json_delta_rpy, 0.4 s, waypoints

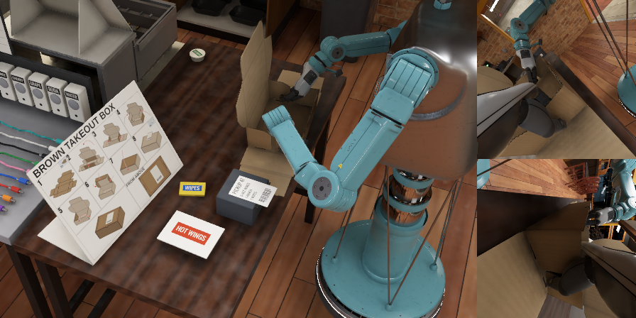R 475 -77 808, 67 5 -74, -15 99 -6, 0, tips 17 40 124, 20 52 125, 5 52 124. L 381 149 808, 8 1 -100, -20 98 -1, 0, tips 15 -38 124, 22 -50 125, 5 -51 125. Base. Camera -118 1390 2078, 33 -63 -71, -88 -48 2

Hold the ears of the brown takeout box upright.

{"right": {"position": {"x": -1.1, "y": 1.7, "z": -10.1}, "rotation": {"roll": -0.3, "pitch": 0.5, "yaw": 0.0}, "thumb": {"thumb_x": 4.4, "thumb_y": 25.1, "thumb_z": -11.0}, "index": {"index_x": -0.4, "index_y": -19.6, "index_z": -9.5}, "middle": {"middle_x": 0.0, "middle_y": -3.2, "middle_z": -1.1}}, "left": {"position": {"x": -1.0, "y": 1.0, "z": -4.0}, "rotation": {"roll": 0.3, "pitch": 0.0, "yaw": -0.2}, "thumb": {"thumb_x": 4.0, "thumb_y": -25.0, "thumb_z": -12.0}, "index": {"index_x": -3.8, "index_y": 18.2, "index_z": -8.8}, "middle": {"middle_x": 0.0, "middle_y": 8.0, "middle_z": -5.0}}}
